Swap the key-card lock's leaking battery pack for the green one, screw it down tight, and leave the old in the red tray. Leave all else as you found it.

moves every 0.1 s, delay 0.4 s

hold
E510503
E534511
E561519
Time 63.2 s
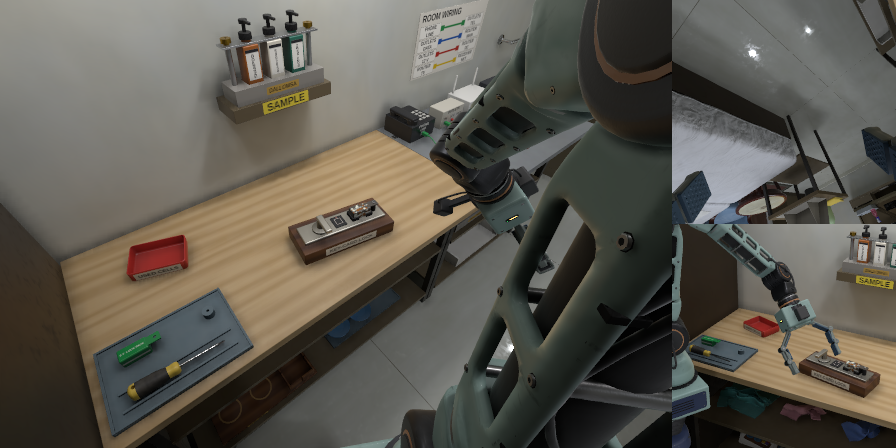C544 R586608356564575518484490598138e532501275 E491545

E576524
E569521
E545514
hold
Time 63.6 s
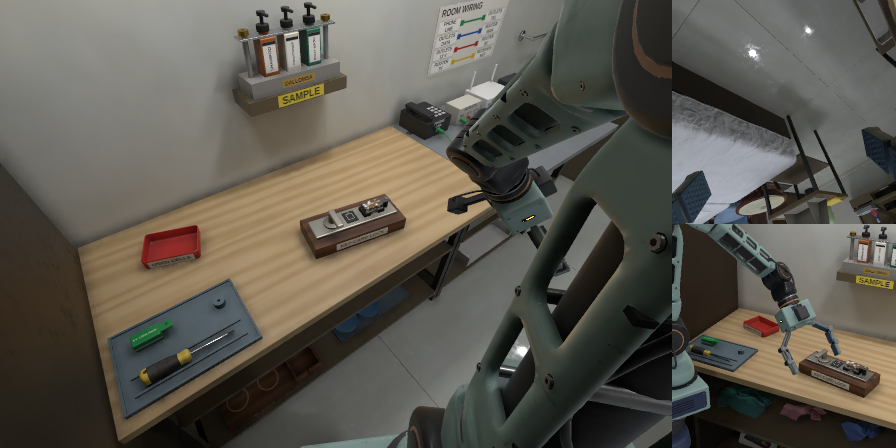C546 R595607350565575513492490599138e535501273 E496546

hold
hold
hold
hold
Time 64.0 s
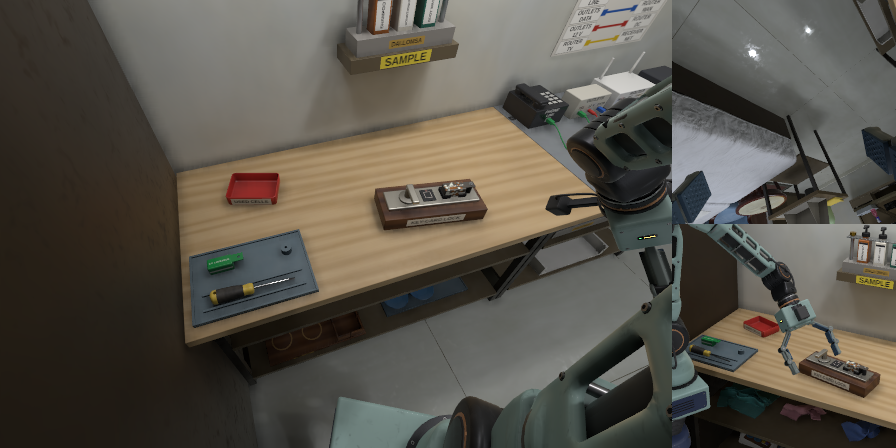C551 R623606321566575495519490598138e545499264 E512551

hold
B502501500
B512503500
B527506500
B539510500
B541511500
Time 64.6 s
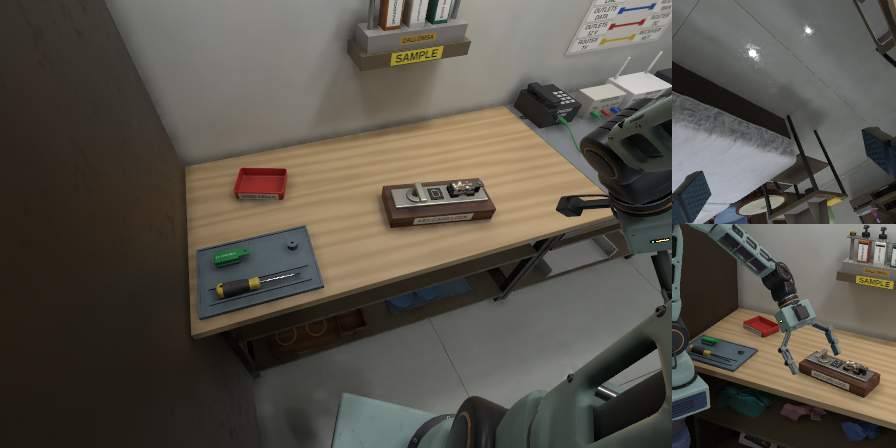C551 R624606320566575495520490597138e545499263 E512551

B534509500
B519504500
hold
hold
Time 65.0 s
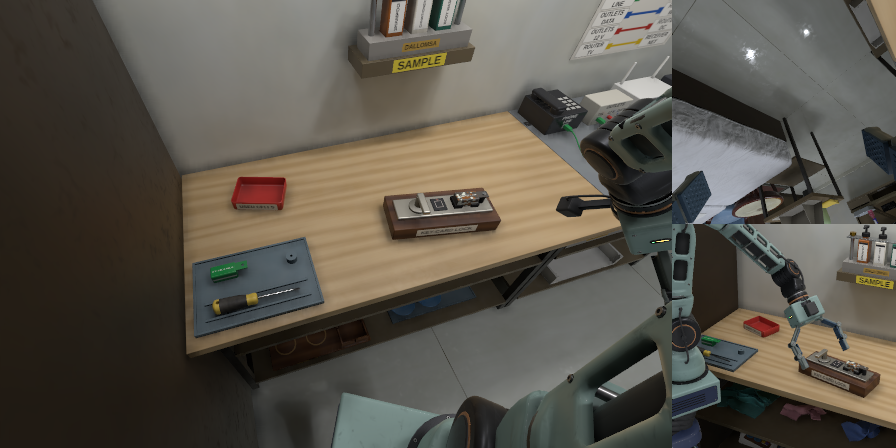C551 R624606320566575495520490597138e545499263 E512551

hold
hold
hold
hold
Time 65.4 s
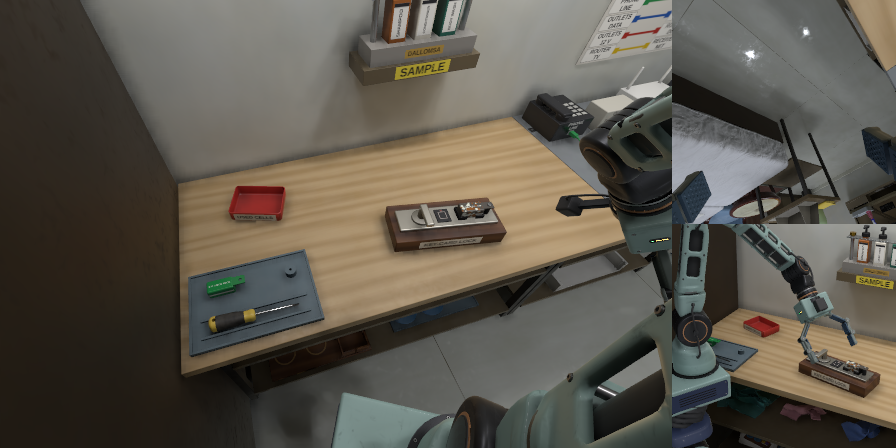C551 R624606320566575494520490597138e545499264 E512551

R493501500501502500500
R484502501502504500492
R471502502503507501500
R459504502504511501487
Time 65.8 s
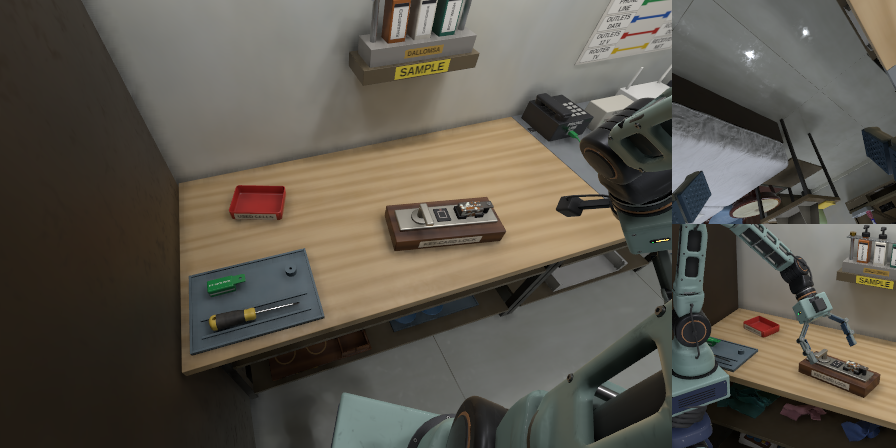C551 R624606320566575495520490597138e545499263 E512551

R448506502506515501500
R442508502507518502490
R439509503508520502500
R438510503508522502489
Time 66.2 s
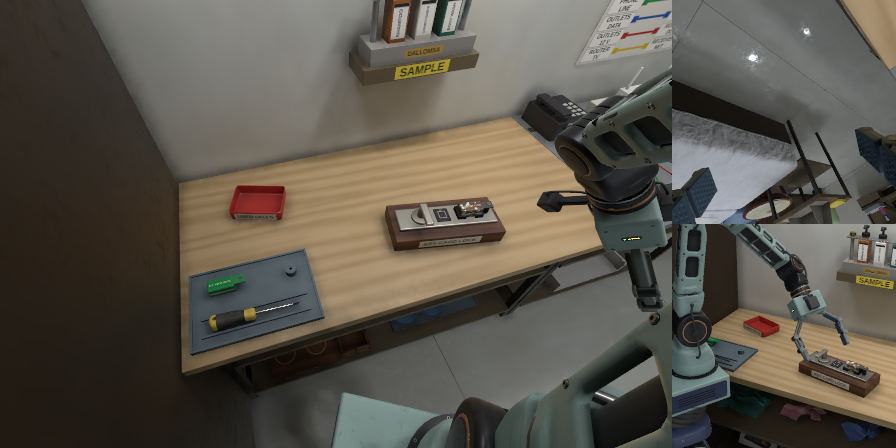C551 R612607320565576491530485594125e543499263 E512551

R439511502509524503500
R439511503510525503489
R439512503510526503500
R438513503511527503490
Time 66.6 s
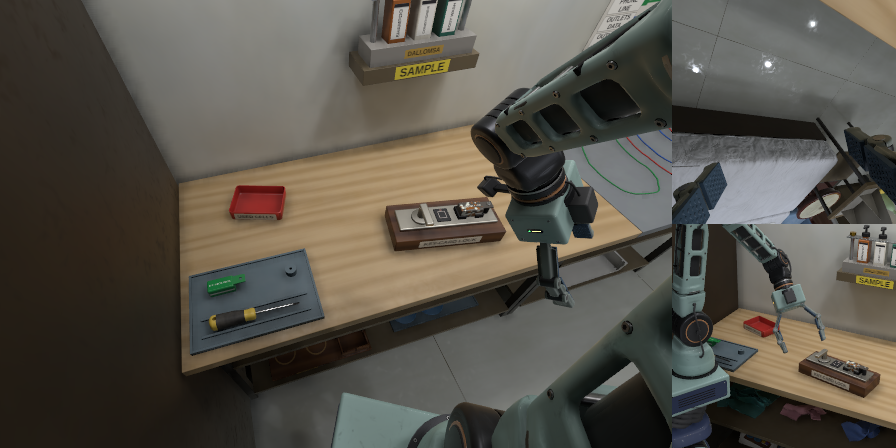C551 R586610321560578483556475579109e541499266 E512551

R440514503511528503500
R439515503512528504491
R439516503512529504500
R439516503512529504491
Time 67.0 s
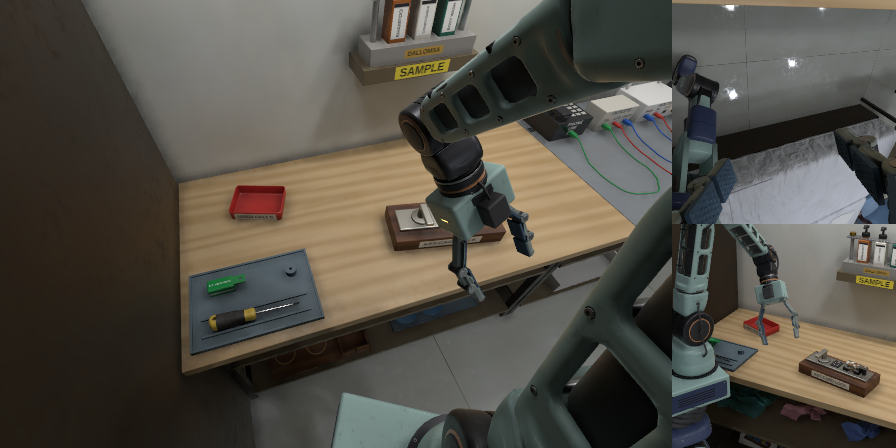C551 R560615322549583475581466548093e539501273 E512551

R439516504512529503500
R439517503512529503490
R440518503512528504500
R441519503511527504491
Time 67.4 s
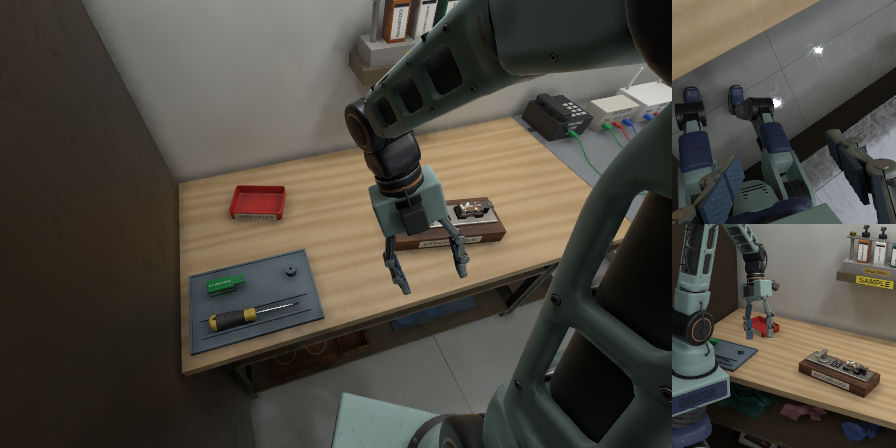C551 R534622323535590473594465504078e535502279 E512551

R441520504511526503500
R441520505511525503495
R440521504511525503500
R441521504511524503500
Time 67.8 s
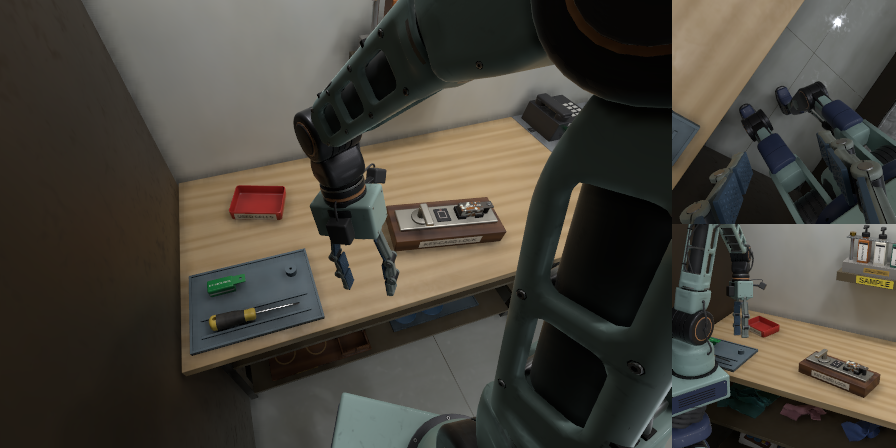C551 R508629323521595477587471460062e529505285 E512551

R442522504510522503500
R442523504509521503500
R442524504509520503500
R444524504508517503500
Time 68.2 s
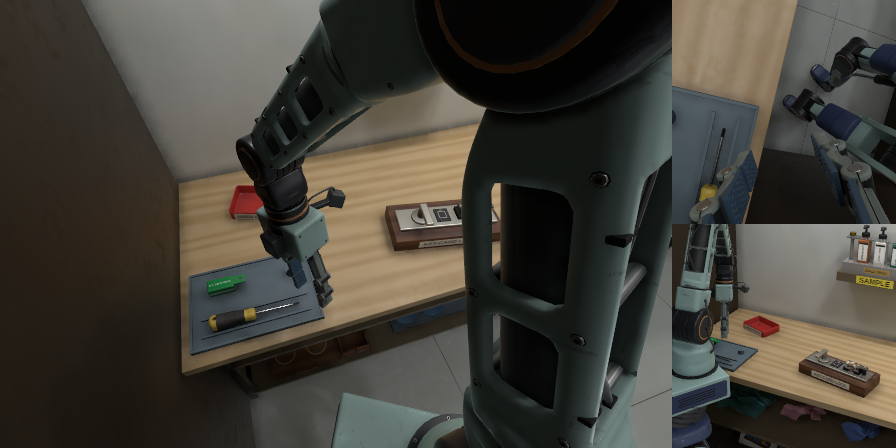C551 R483638324512598487566482427058e520509290 E512551

R449525503507514502500
R455527503506512502500
R468526502504508502500
R481523502503505502500
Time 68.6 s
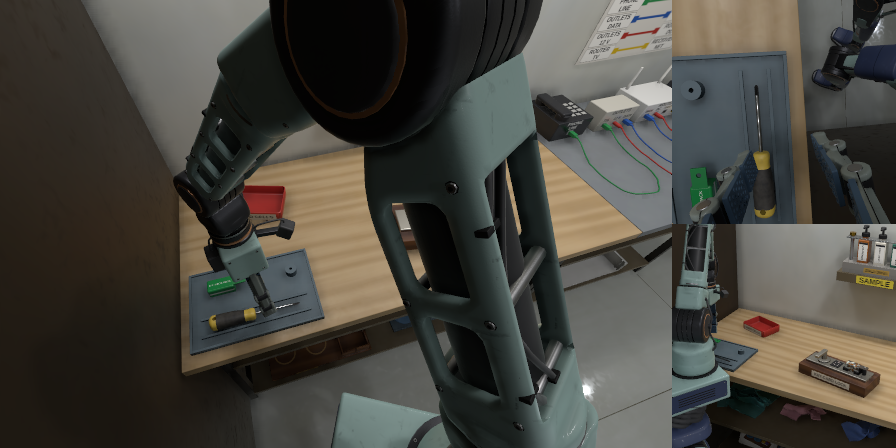C551 R458648326507600496543493410058e504516293 E512551

R492518502
R497511501
R500505500
hold
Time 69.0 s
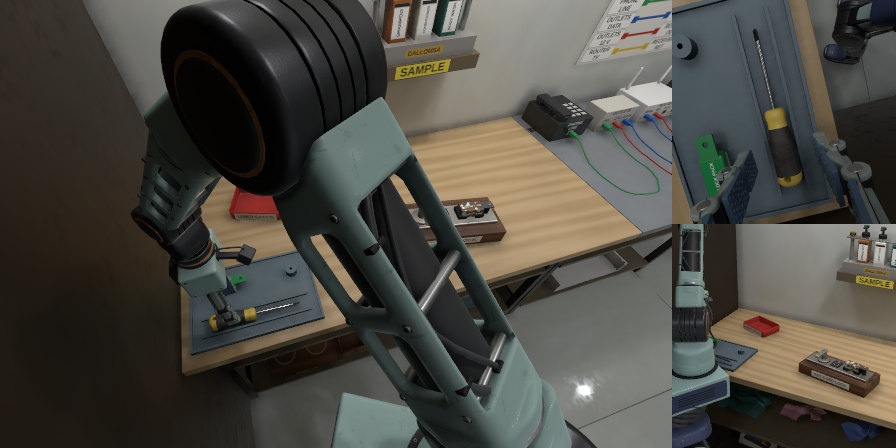C551 R445658326506600500531498405058e493523294 E512551

hold
hold
R497505499500501500500
R494510498500501500494
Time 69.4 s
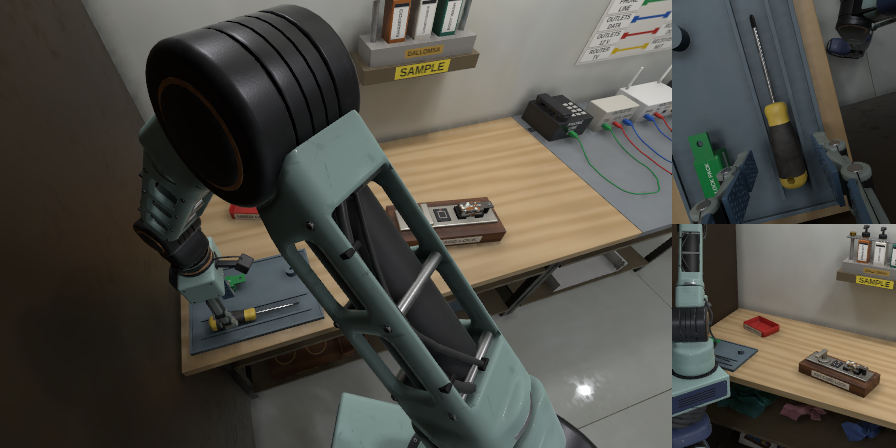C551 R443662326505600501530500405058e489527295 E512551

R493517498e491512506
R495521498500501500488e490514507
R497521500e491513506
R499518500
R501512500
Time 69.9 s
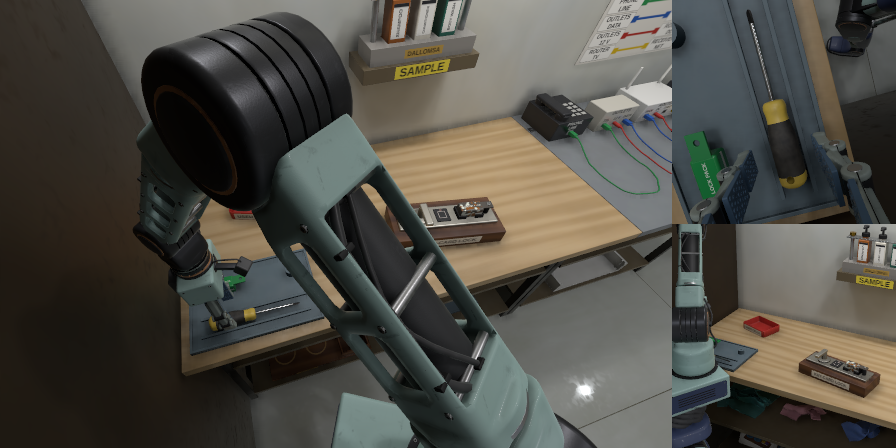C551 R441665326505600501529500404052e487530296 E512551

R500506500
hold
hold
R500501500500500500490
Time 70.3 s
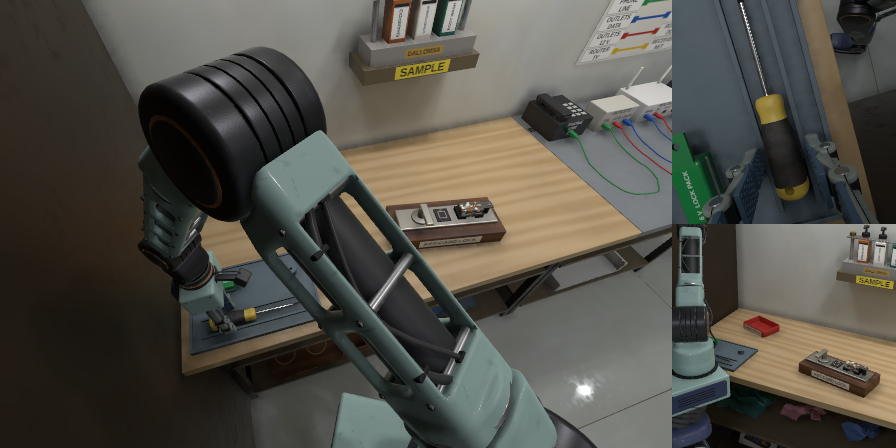C551 R440674325505600501528500404043e484535298 E512551

R500501500500500500490
R500501500500500500490
R500501500500500500462
hold
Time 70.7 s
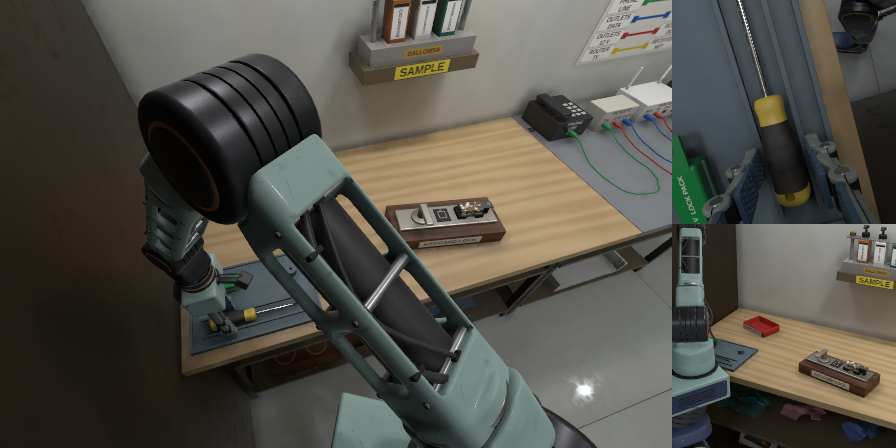C551 R440674325505600501528500404043e483535298 E512551

hold
hold
hold
hold
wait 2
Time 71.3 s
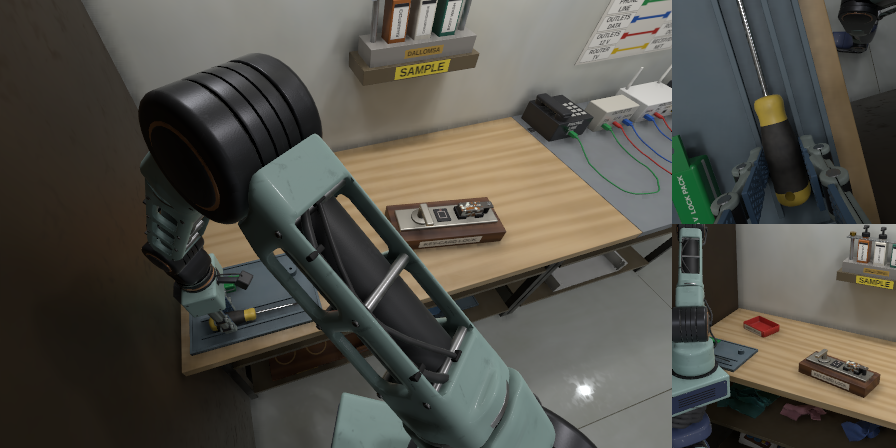C551 R440674325505600501528500404033e483535298 E512551

hold
hold
hold
R500498500
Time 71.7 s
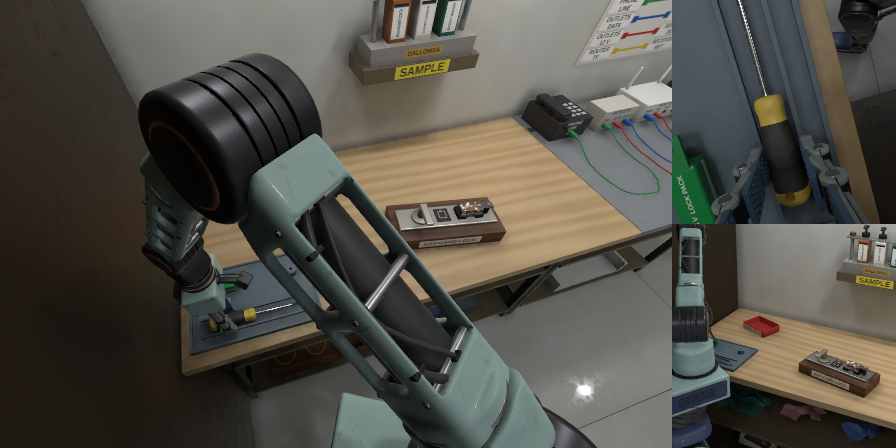C551 R440674325505600501529500404032e483535298 E512551

R501493500
R502484502
R504476504500501501500
R508467508499502503500
R514461513499504505500
R522458518498506506500
R526459521498506507500
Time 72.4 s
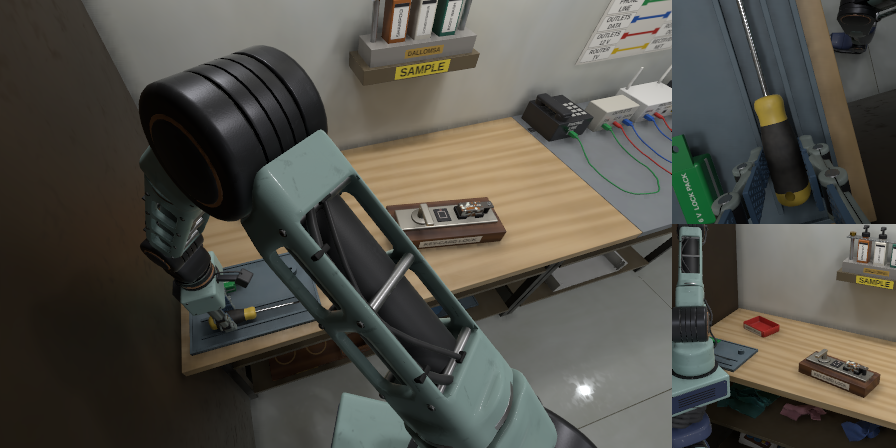C551 R441670326504600501528500404032e487530297 E512551

R530458525498507509500
R532459525498507510500
R534461526498508510500
R535464526498508510500
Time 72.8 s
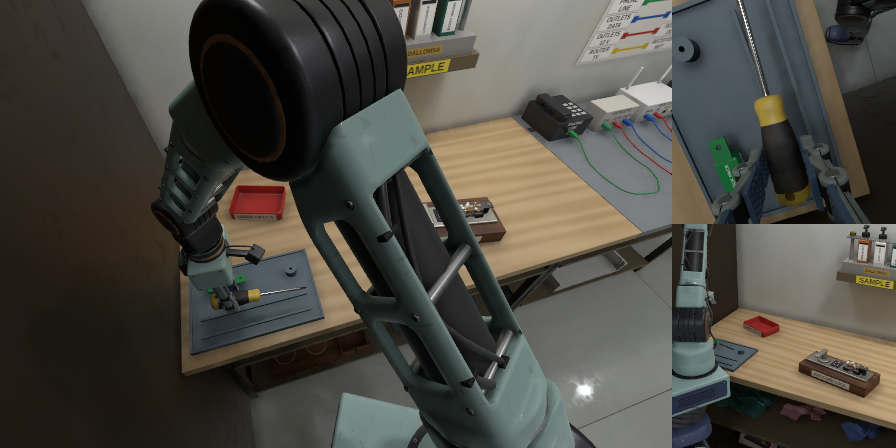C551 R447655331497600500523501403032e498522297 E512551

R538468528499508510500
R541473528499509511500
R544478529500509511500
R546483529500509512500
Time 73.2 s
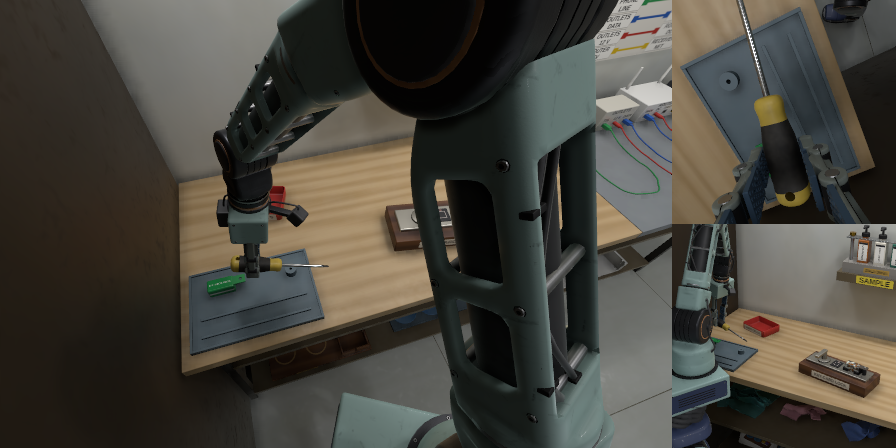C551 R462635343481598499510501401032e523510293 E512551

R548485528501510512500
R549486528501510512500
R549487526502509512500
R550488525502509512500
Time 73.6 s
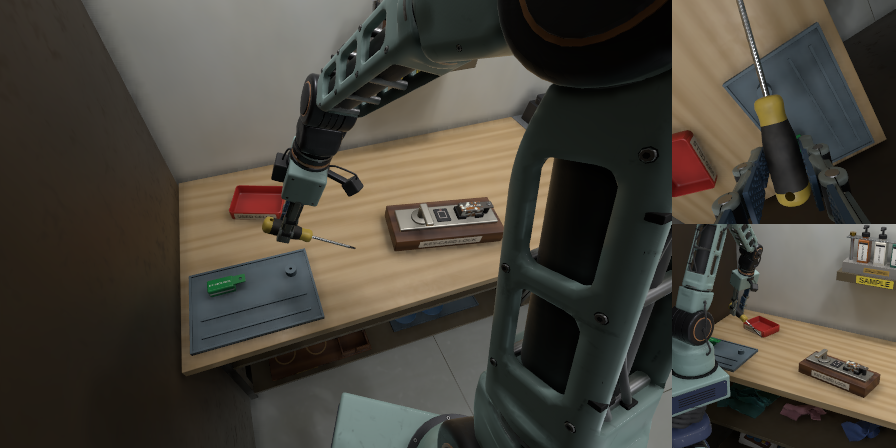C551 R480624356464593502497501400032e537507291 E512551

R551488524502510511500
R550489523503510511500e530506503
R551490522504509512500e532508504
R553490521504509512500
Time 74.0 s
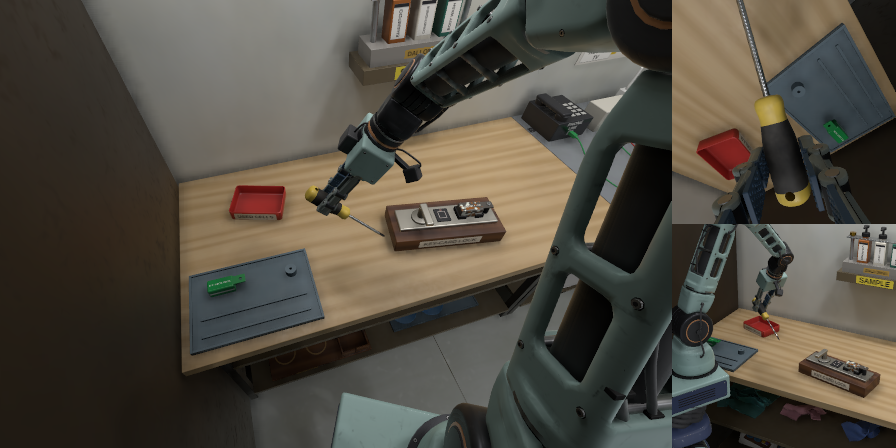C551 R501618368447585510483500402032e549507291 E512551

R554491520504510511500
R554491519505510511500
R555492517506510512500
R554493516506510512500
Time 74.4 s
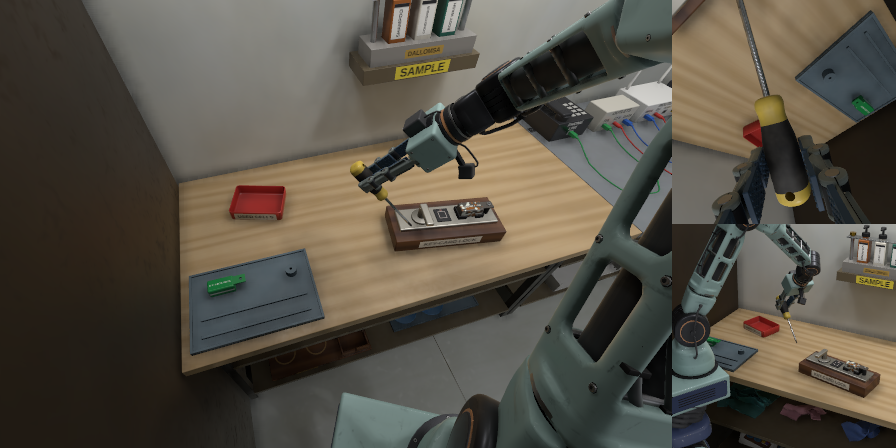C551 R520614377437575520470500405032e558510293 E512551

R555494515506510511500
R554494514507510511500
R555495513508511511500
R556496512508511511500
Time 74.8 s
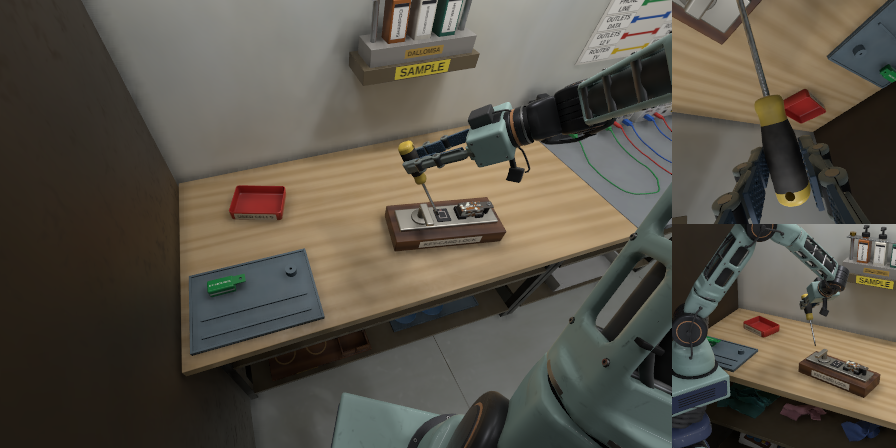C551 R544610385429561534457500410032e571515295 E512551

R557498510508511510500
R556501509509511510500
R555506508510511510500
R552511507509511510500
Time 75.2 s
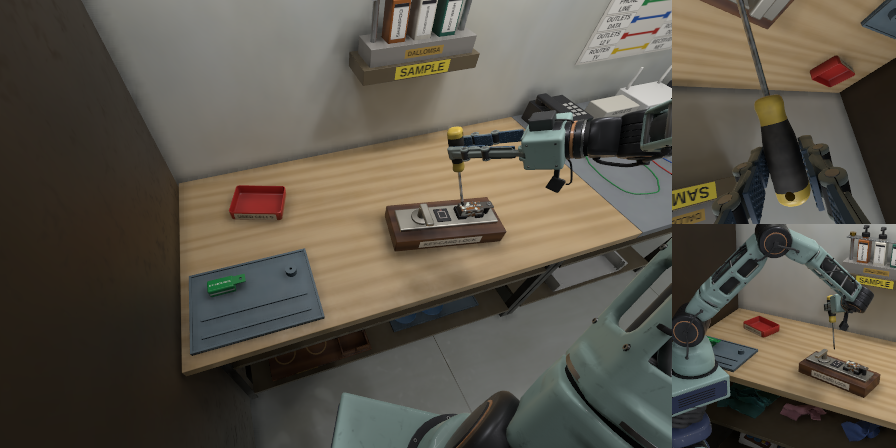C551 R571607393426542553442500419032e589526295 E512551

R543515505508509508500
R532517503507507506500
R520516502504505504500
R511514501502503502500
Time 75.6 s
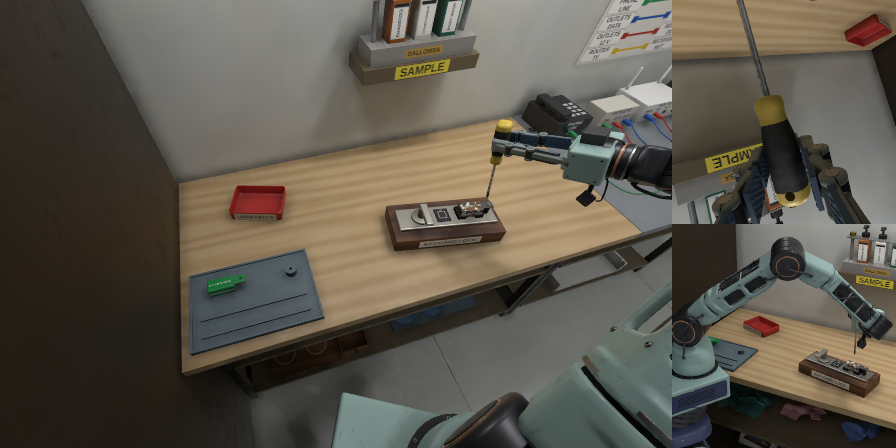C551 R596608397431523568430500429032e604540294 E512551

R504510501
R501506500
hold
hold
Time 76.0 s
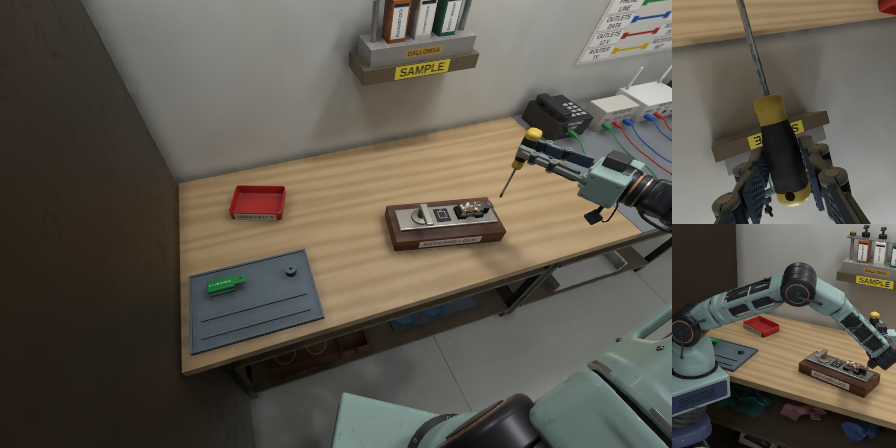C551 R608615398436511576424500435032e611551294 E512551

R500500500
hold
hold
R498500500
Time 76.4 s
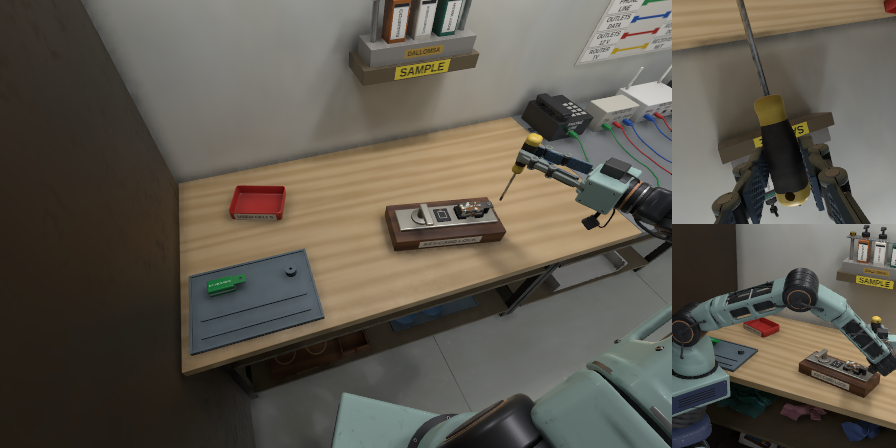C551 R609617398436510576423500436032e612552294 E512551

R496500501500499500500
R494500501500497500500
R492500501500495501500
R491500500500494501500
R491501500500495501500
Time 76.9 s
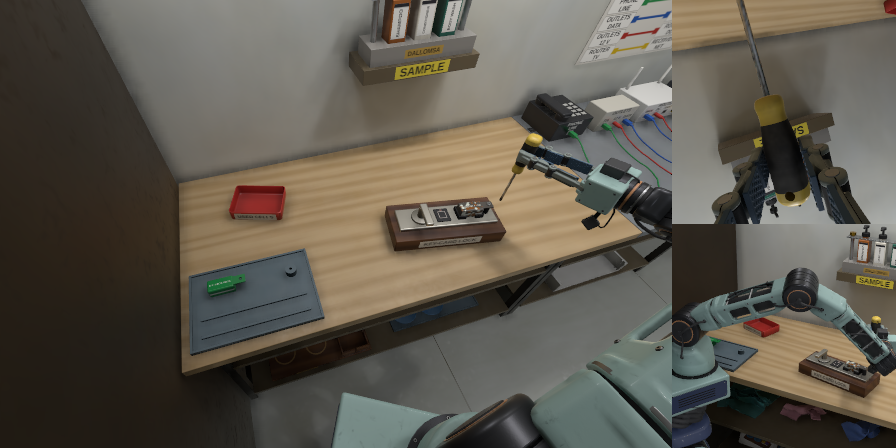C551 R608617399436511576424500436032e611552295 E512551

R493501500500496500500
R496500501
R498501501500499500500
R500503500
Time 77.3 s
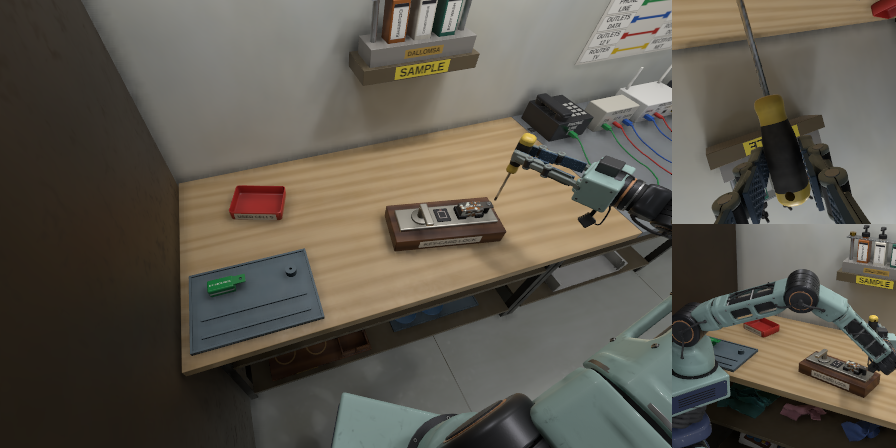C551 R605617399430510571429499430032e611555297 E512551

R500505500
R500507500
R500507500
R500506500
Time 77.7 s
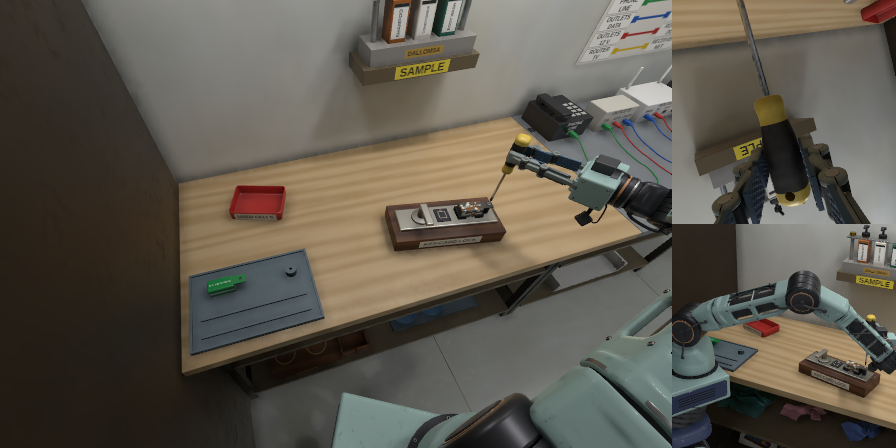C551 R603618399428510569431499428032e611556298 E512551

R500504500498500498500
R500503500494500495500
R501502499489501490500
R501502499485501486500
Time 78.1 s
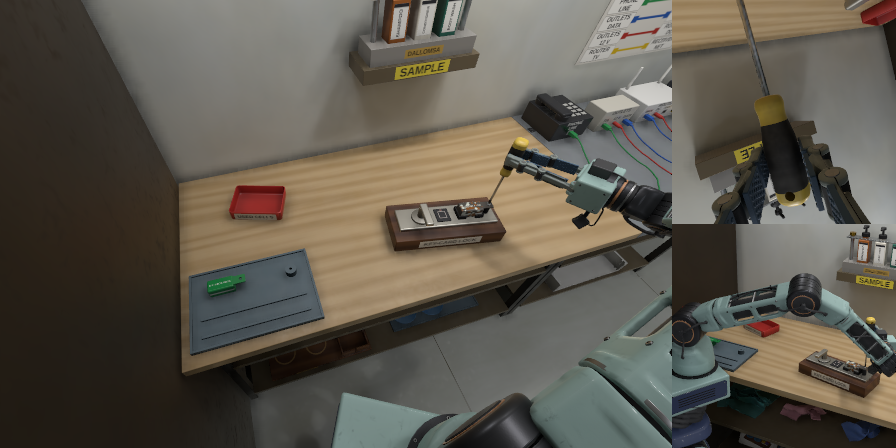C551 R603620399428510569431499428032e612557298 E512551

R501502499483502484500
R502502500482502483500
R502502499482501482500
R501502500482501483500
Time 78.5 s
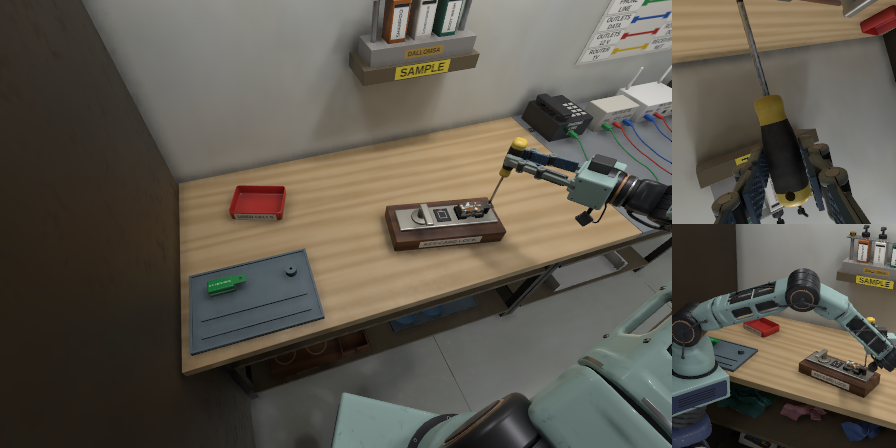C551 R603620399429519568431498428033e609552299 E512551

R500502500482502483500
R500503500481502483500
R500503499480502483500
R499503500481502484500
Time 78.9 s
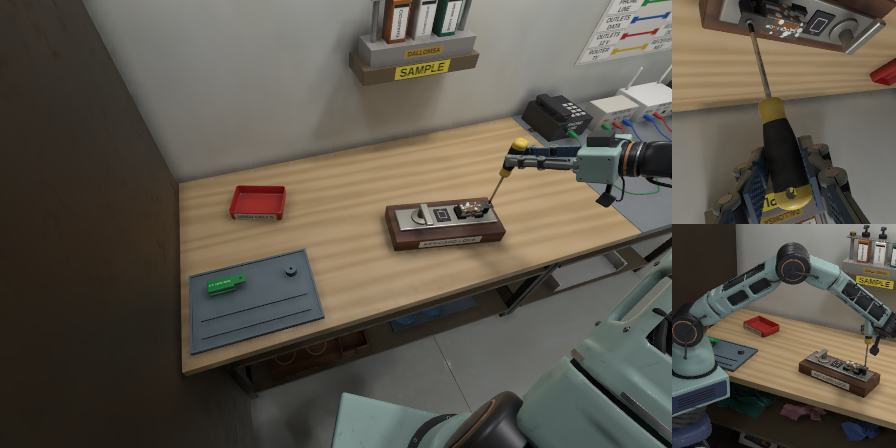C551 R603619400439552560429497430032e596537302 E512551

R499504501482501484500
R499504501481501483500
R499504501481502483500
R498504501482502483500
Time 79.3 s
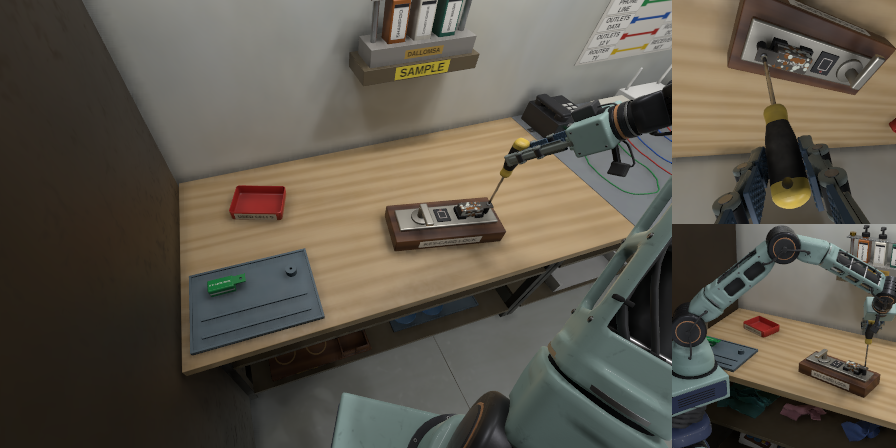C551 R603618400459581541426497432032e579529309 E512551

R499504501483501483500
R499504501484501484500
R500504501487501488500
R500504501492501492500
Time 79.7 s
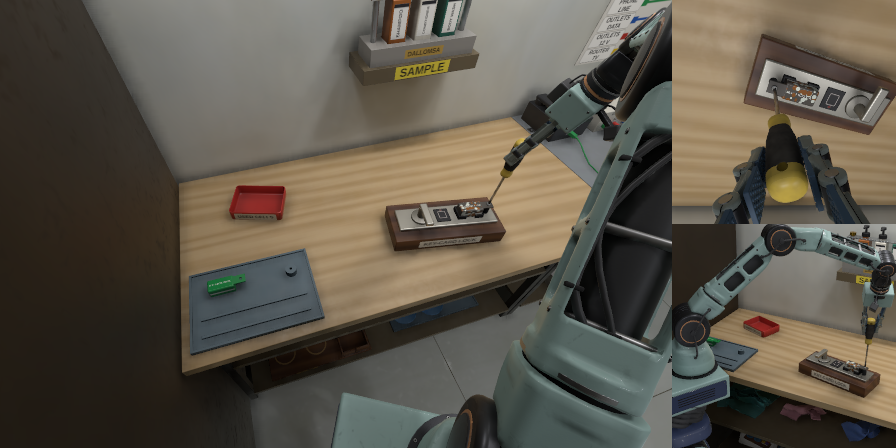C551 R602617401481596519424498435032e567531318 E512551

hold
R501504499498500498500
hold
hold
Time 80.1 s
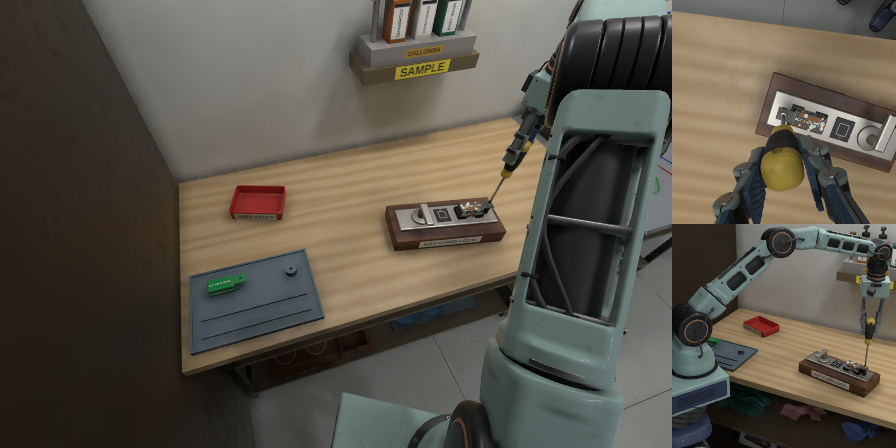C551 R601617401500600499423499436032e560538325 E512551

R498504500499477498500
R496503500499453498500
R496503499499444498500
R498503498499443500500
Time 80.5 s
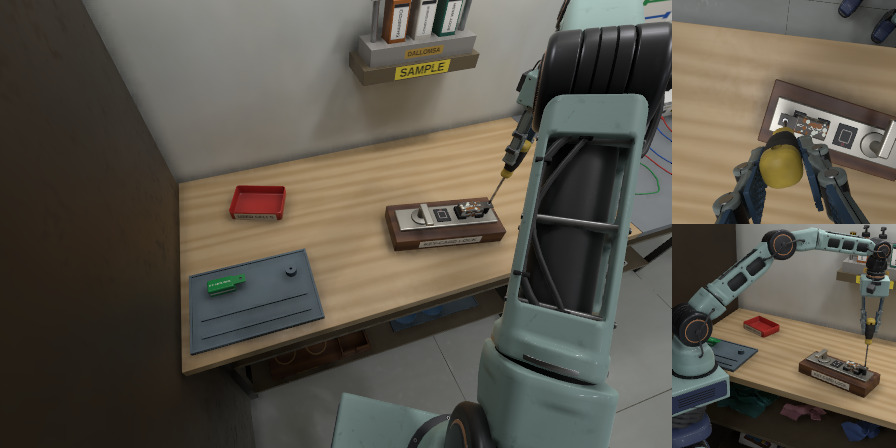C551 R601617401502600497423500436031e560539326 E512551

R500503497499444501500
R501503497499443501500
R501502497499443501500
R501502497499442500500
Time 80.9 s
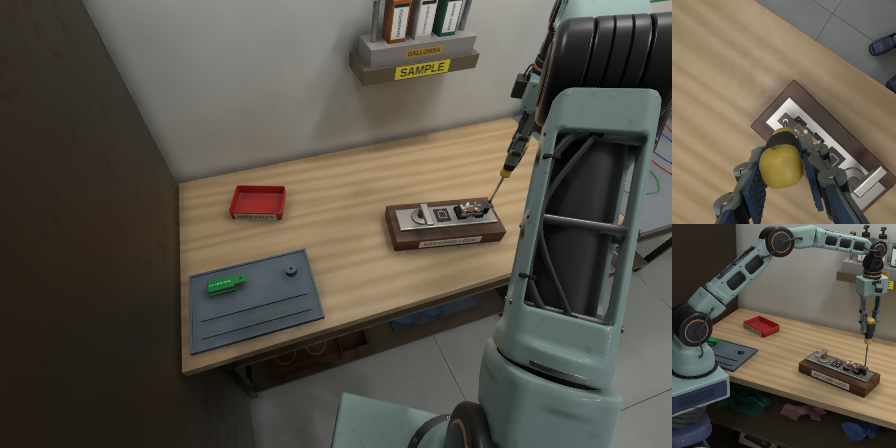C551 R600617401506600500479501402031e560534322 E512551

R502502497499444500500
R503502497499444500500
R503502498499444500500
R503502499499443500500
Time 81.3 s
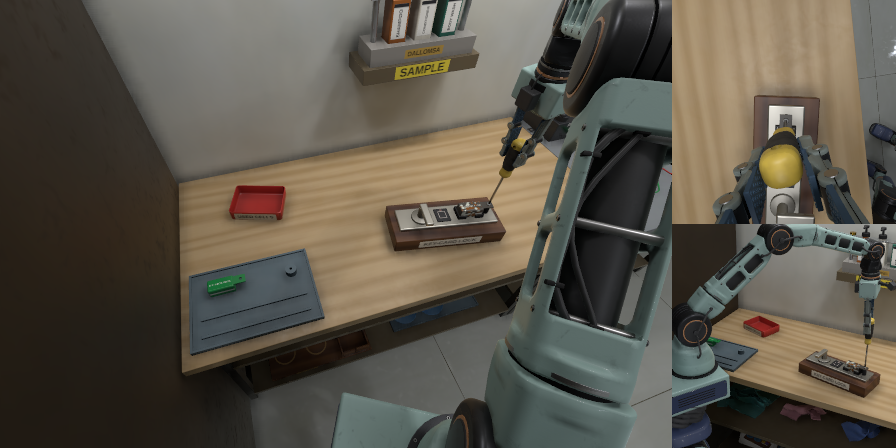C551 R600618400504600504551501414031e563531319 E512551

R503502500499443500500
R503502500500444500500
R503502501500443499500
R503503501500443499500
